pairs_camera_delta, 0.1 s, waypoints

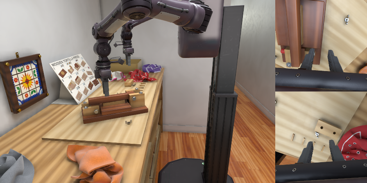R -70 -211 1467, 4 95 32, -32 -29 90, 38. L -153 5 941, 3 95 32, 32 29 -90, 32. Base. Camera 1279, -4 -95 -32

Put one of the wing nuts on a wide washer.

R: position x=+0 y=+0 z=+0 rotation rx=+0.3 ry=+0.3 rz=+0.3 | L: position x=+46 y=+21 z=-19 rotation rx=+0.1 ry=+0.6 rz=-0.3 | base forward=+0 left=+0 turn_left=+0.0
